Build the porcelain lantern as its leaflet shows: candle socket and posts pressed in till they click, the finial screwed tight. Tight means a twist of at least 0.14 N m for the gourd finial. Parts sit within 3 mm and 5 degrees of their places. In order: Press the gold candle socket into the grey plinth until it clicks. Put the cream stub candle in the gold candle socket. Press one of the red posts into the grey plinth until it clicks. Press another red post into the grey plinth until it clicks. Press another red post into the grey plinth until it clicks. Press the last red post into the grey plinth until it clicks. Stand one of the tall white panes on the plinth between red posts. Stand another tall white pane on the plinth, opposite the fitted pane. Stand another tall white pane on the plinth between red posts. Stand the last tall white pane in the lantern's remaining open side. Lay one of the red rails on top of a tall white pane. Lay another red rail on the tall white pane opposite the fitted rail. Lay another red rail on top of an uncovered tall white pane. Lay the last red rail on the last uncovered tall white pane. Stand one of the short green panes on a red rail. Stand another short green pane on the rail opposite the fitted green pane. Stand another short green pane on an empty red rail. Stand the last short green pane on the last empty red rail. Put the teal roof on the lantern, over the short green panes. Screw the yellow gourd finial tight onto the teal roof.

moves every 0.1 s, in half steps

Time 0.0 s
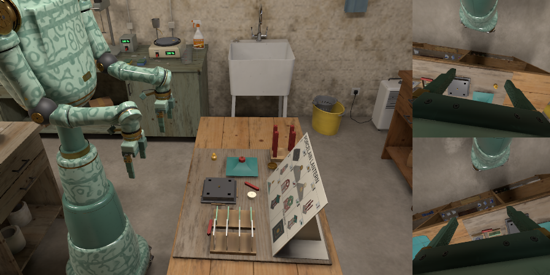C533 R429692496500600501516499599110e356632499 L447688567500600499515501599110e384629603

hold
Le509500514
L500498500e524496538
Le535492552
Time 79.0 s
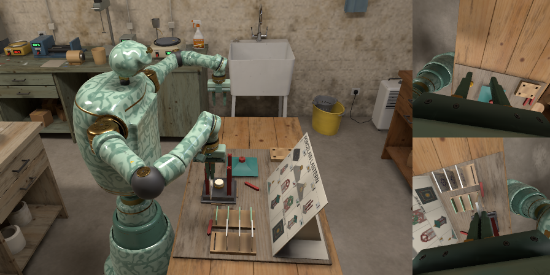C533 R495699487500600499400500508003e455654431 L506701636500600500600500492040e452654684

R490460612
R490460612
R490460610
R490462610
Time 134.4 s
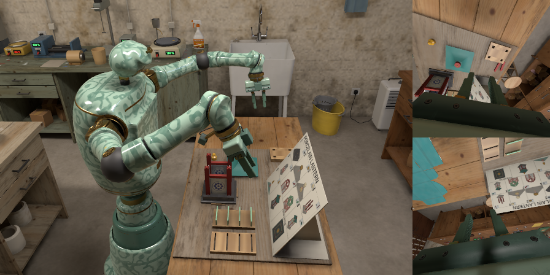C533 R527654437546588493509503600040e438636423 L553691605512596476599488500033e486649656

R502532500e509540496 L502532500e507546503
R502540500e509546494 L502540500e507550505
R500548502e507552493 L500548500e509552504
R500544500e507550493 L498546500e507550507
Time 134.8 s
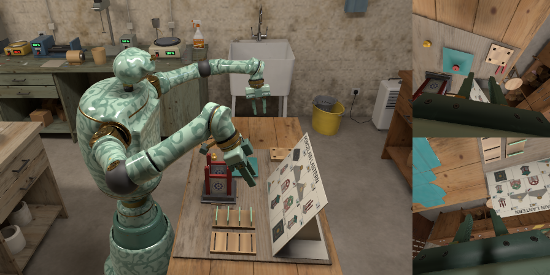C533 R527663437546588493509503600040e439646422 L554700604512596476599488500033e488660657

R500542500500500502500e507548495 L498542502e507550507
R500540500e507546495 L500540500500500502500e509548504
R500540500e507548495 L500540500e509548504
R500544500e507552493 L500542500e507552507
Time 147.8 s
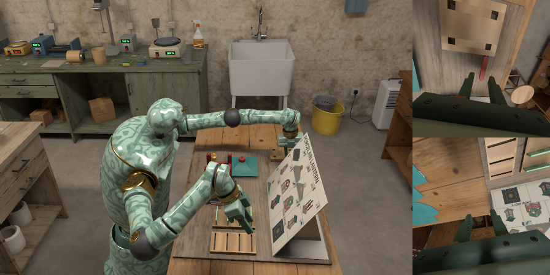C533 R527709437546588493509503600040e448701414 L590745574512599497598488486032e522707611

L512532510
L504516501
hold
hold
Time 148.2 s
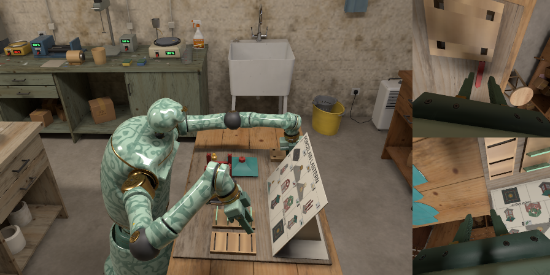C533 R527709437546588493508503600040e448701414 L592749575514599497598486486032e522709611

hold
hold
L500512498500496500490
L499524496500494500500
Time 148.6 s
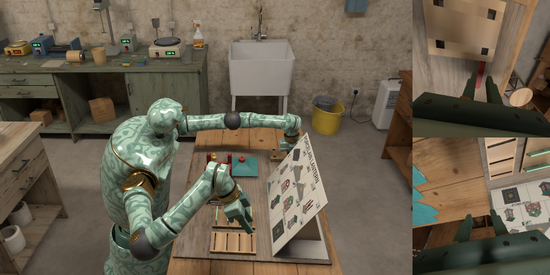C533 R527709437546588493508503600040e448701414 L592751574514599498598486487022e522710610

L499528496500496500500
L500524498500498500500
L498514500
L498504500
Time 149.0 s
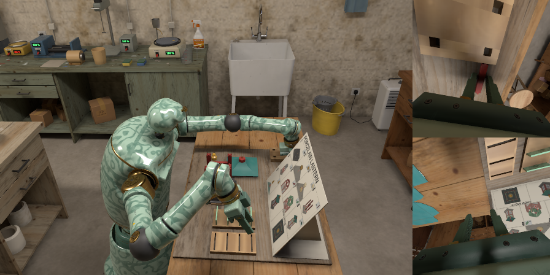C533 R527709437546588493508503600040e448701414 L592756574514599498598486489022e522712611

hold
L498498500500500500478
hold
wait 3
L500500500
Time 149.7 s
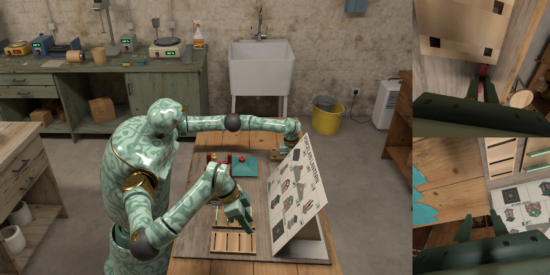C533 R527709437546588493508503600040e448701414 L592756574514599498598486489012e522713611

hold
hold
hold
hold
L500474500
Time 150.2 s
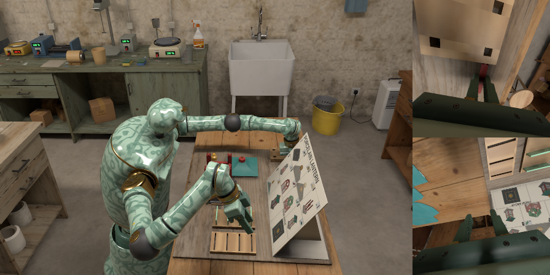C533 R527709437546588493508503600040e448701414 L592755574513599498598487489012e522712610

L492452500
L456448492500500502500
L416458485
L391478484501498504500
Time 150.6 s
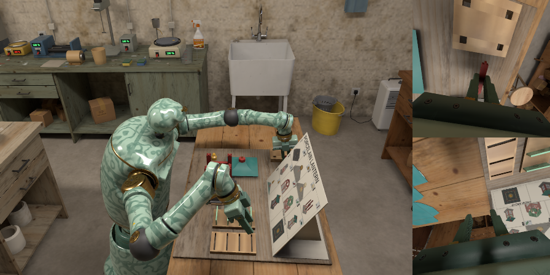C533 R527709437546588493508503600040e447701414 L580745572514599498598486489012e521709619

L379494482501498508500
L376500479500498510500
L382500479500498510500
L408500485
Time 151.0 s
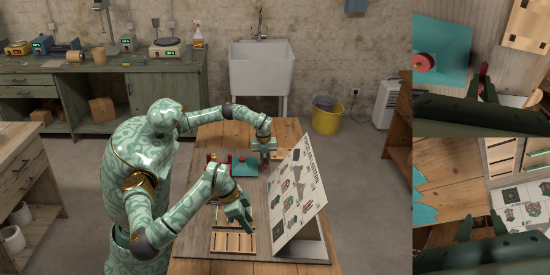C533 R527709437546588493508503600040e447701414 L557745568510599499599490490012e518707631

L437500489
L466500494501500504500
hold
L498500500
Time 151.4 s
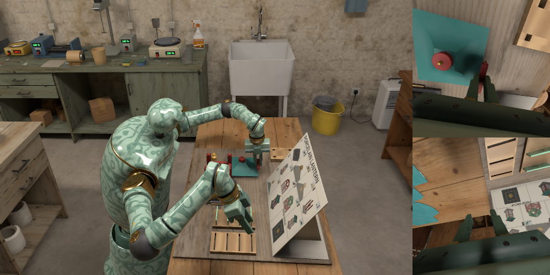C533 R527709437546588493508503600040e448701414 L549746567508600499599492491012e518705633

hold
R498498500 L498498500
R496490501e498494500 L498490500e494484501
R496476501500500498500e496482503 L496476501e490466502
R494464501e495470505 L496462501e486452499
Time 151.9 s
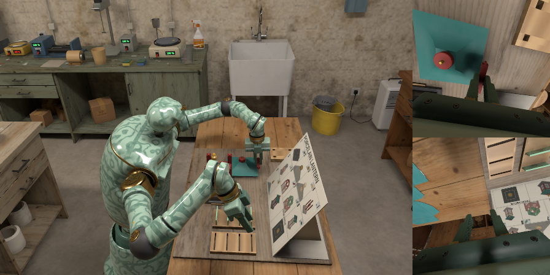C533 R527706437547588493508503600040e447699414 L549743567508600499599492491012e516701633

R494456501e495460505 L496456501500500498500e483446497
R496448501e495454507 L498448500e481444495
R498446500e498452509 L498446500e483446495
R498460500e495462507 L498460500e485458495
